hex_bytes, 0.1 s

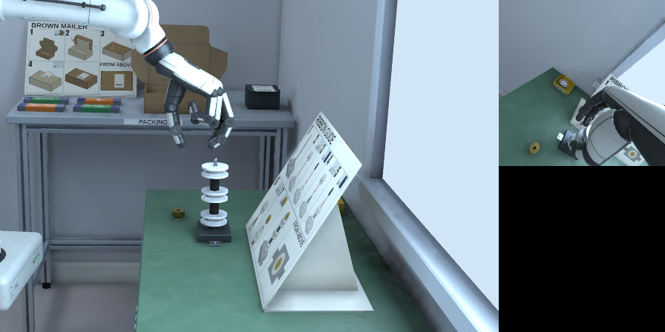R -97 426 1727, 0 100 -1, 99 0 11, 44, tips 22 34 176, 34 100 178, 8 99 178, -14 57 93, -30 55 84. Camera 621, 1 27 96, 100 -4 0

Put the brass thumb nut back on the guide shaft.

8727C18EE7F97F8761AD78047DB80280080080080D80F8028017FF80C800800800
